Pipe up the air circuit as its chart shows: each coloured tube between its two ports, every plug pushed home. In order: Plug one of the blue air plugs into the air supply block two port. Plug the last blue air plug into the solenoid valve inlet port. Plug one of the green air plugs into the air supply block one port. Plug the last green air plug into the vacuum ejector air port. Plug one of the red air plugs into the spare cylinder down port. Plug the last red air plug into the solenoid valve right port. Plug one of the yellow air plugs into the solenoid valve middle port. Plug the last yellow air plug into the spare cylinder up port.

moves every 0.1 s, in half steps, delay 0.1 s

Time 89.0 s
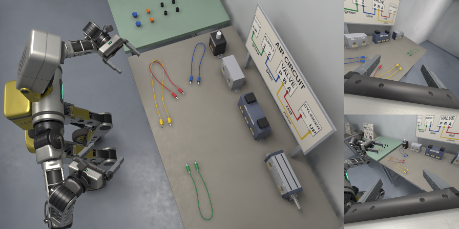C566 R435747324542546578590492457110e386789274 L444774430575528440441489420110e393824494

hold
R500496500 L500496500
R500484500e500484500 L500484500e500484500
R500468500e502468500 L500468500e498468500
R500456500e500456500 L500456500e500456500
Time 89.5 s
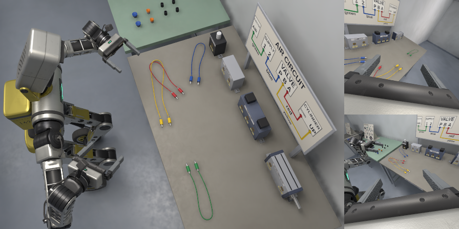C566 R435743324542546578590492457110e385785274 L444770430575528440441489420110e393820494

R500448500e496446499 L500448500e506448499
R500448500e496446499 L500448500e506450499
R500454500e498454500 L500454500e502454500
R500458500e500458500 L500458500e500458500
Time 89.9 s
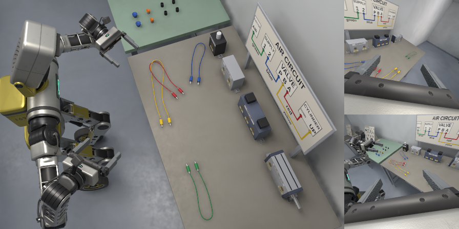C566 R435733324542547578590492457110e385773273 L444759430575528440441489420110e394809494

R500460500e500460500 L500460500e500460500
R500460500e500462500 L500460500e500460500
R500460500e502462500 L500460500e498460500
R500468500e506470501 L500468500e492466501
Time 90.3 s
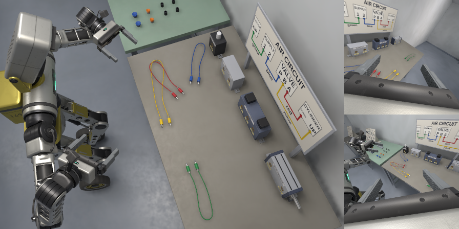C566 R435723324542546578590492457110e385764274 L444750430575528440441489420110e394800494

R500482500e507486503 L500482500e490480501
Le496494499
hold
hold
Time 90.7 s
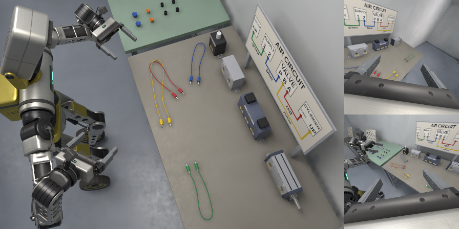C566 R435721324542546578590492457110e386763274 L444748430575528440441489420110e393798494

hold
hold
B501500498
B504500490
B509500480
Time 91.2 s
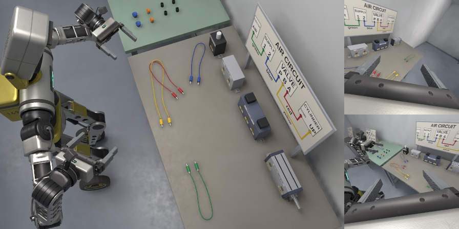C566 R435721324542546578590492457110e385763273 L444748430575528440440489421110e395797493

B514500469
B519499459
R500500498 L502500498 B523499450
B526499442
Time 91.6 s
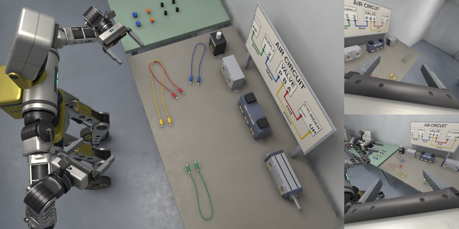C566 R433721316550546573585492447110e378763270 L454748420568528432432489427110e414797487

B529498436
B531498430
B533498426
B534497423
